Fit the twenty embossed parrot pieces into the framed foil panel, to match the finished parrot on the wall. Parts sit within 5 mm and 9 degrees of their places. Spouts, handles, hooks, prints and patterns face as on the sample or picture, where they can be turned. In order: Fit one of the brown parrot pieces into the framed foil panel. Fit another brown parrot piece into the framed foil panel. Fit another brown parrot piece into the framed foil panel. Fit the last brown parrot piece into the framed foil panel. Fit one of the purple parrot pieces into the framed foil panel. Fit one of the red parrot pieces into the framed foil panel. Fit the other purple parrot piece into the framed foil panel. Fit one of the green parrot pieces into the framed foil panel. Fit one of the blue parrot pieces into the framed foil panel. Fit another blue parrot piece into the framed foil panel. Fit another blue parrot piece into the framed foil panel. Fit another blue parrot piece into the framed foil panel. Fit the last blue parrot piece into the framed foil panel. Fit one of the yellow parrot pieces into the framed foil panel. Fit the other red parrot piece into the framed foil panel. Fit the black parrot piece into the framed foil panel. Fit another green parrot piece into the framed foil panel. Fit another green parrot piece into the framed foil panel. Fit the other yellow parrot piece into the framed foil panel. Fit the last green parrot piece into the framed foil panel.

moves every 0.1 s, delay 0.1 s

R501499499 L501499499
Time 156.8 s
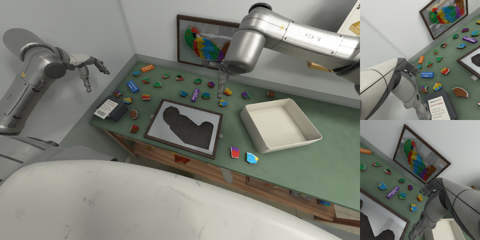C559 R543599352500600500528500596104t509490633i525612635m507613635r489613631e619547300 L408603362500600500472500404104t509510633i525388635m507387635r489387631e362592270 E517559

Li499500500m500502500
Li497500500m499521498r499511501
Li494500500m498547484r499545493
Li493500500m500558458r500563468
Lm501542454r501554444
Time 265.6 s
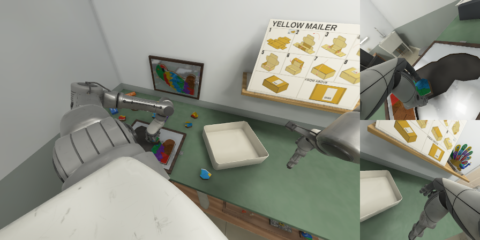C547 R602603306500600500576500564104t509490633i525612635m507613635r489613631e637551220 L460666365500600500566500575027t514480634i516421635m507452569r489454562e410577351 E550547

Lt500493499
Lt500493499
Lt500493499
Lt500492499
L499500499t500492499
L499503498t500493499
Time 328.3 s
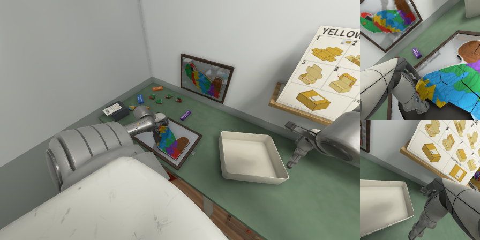C547 R602603306500600500576500564104t509490633i525612635m507613635r489613631e637552221 L471672391500600501435501424045t512492634i516411635m507452568r489453560e396611307 E550547

L489479502500508500500t500498500i499502500m500501512r500503511
L481481503500513501500t500497500i499504500
L473487505500519500500t500501500i500501500
L465493507500524500500t500496500i500504500m500500502r500500502e480431531
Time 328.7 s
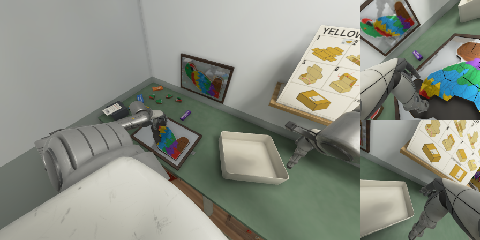C547 R602603306500600500576500564104t509490633i525612635m507613635r489613631e637551221 L467666392500600500427500431043t512490634i516409635m507453577r489456569e389600311 E550547

L463497509500525500500t500501500i500502500m500500501r500500501e489435532
L466499509500523500500i500501500e499456527
L473499507500518500500t500496500i500505500m500500499r500500499
L481500504500513500500t500501500i500499500m500500501r500501500
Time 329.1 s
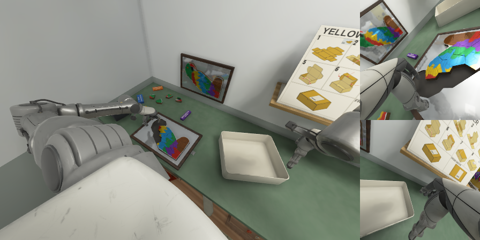C547 R602603306500600500576500564104t509490633i525612635m507613635r489613631e637551220 L451665396500600501407500463041t512489634i516411635m507453580r489456571e384575323 E550547

L488500501499508500500i499500500m500500501
L494500499499504500500t500501500i500497500m500500501r500500501
Lt500499500i500499500
L500500499
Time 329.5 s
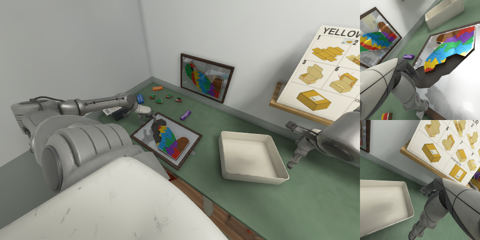C547 R602603306500600500576500564104t509490633i525612635m507613635r489613631e637551220 L447665397500600500404500473041t512489634i516411635m507453581r489457571e385576323 E550547

hold
hold
hold
B499502499
B496509495
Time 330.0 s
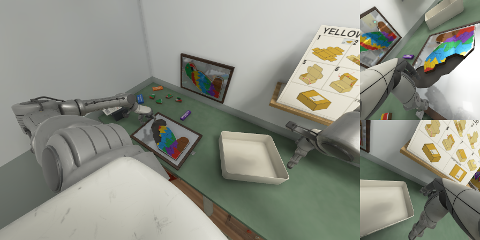C547 R602603306500600500576500564104t509490633i525612635m507613635r489613631e637551220 L447665397500600500404500473040t512488634i516411635m507453581r489457572e385576324 E550547

B492520489
B487530483
B483539478
B480547474
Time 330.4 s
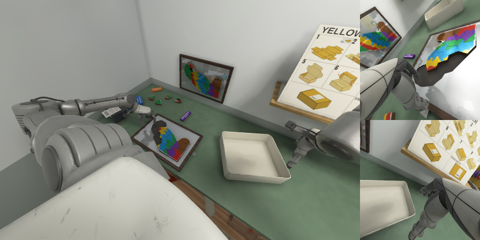C547 R601603306500600500576500564104t509490633i525612635m507613635r489613631e635551221 L446665397500600500404500473040t512488634i516411635m507453581r489457572e383576324 E550547

B478554471
B477558469
B476560467
B476560467
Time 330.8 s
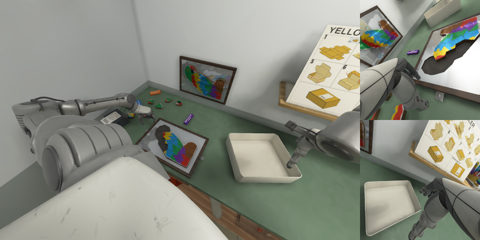C547 R602603306500600500576500564104t509490633i525612635m507613635r489613631e634551221 L447666397500600500404500473040t512488634i516411635m507453581r489457572e383577327 E550547

B476558468
B478554470
B480549473
B483541477
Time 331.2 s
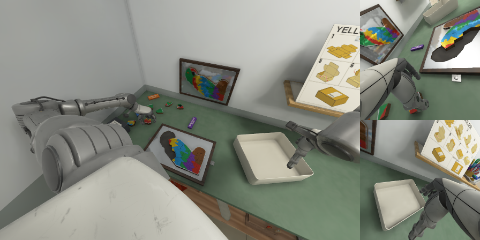C547 R602603306500600500576500564104t509490633i525612635m507613635r489613631e638551220 L447666397500600500404500473040t512488634i516411635m507453581r489457572e385576323 E550547

B486533482
B490523487
B494512493
hold
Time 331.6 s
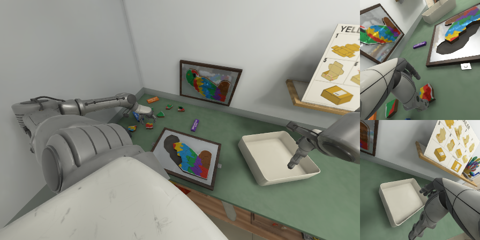C547 R603603305500600500576500564104t509490633i525612635m507613635r489613631e638551219 L448666396500600500404500473040t512488634i516411635m507453581r489457572e386576323 E550547

hold
hold
hold
hold
